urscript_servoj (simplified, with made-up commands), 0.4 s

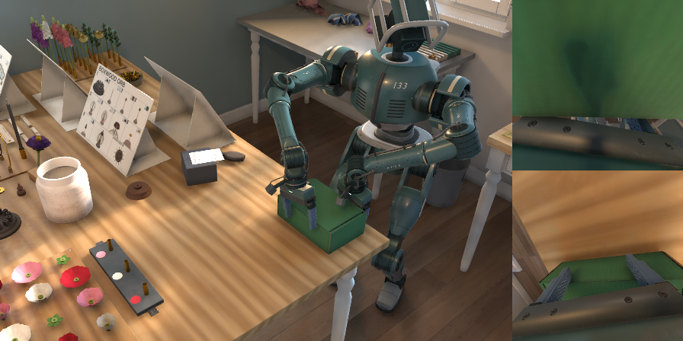R joints 99 8 -116 60 -63 63 -121, 581 -13 68, 5 21 -98, -24 -94 -22, 99. L joints 100 24 -119 98 115 -66 45, 391 71 28, -27 -10 -96, -26 -95 17, 88. Torso joints 298. Base. Camera 1647 609 1109, -66 -49 -57, -60 80 0
right: servoj([1.7197, 0.1404, -2.0272, 1.0418, -1.0931, 1.0910, -2.1186])
right: rq_move(24)
left: servoj([1.7526, 0.4186, -2.0826, 1.7108, 2.0131, -1.1437, 0.7920])
left: rq_move(51)
set_torso([0.298])
set_base([0.000, 0.000, 0.0000])

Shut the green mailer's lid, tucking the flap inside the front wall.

right: servoj([1.7194, 0.1401, -2.0267, 1.0411, -1.0926, 1.0917, -2.1205])
left: servoj([1.7619, 0.3826, -2.1048, 1.7009, 1.9890, -1.1657, 0.8341])
set_base([0.000, 0.000, -0.0003])
